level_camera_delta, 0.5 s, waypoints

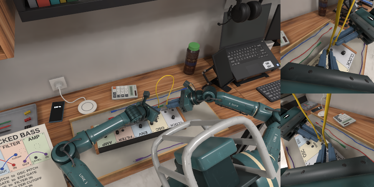R 148 798 704, -81 55 17, 20 -1 98, 8. L 85 805 680, 55 57 61, 75 0 -66, 8. Base. Camera 919, 0 71 70, 100 0 0

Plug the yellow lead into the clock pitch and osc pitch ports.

R499503498500500500492 L499502501501500499492 B500500500
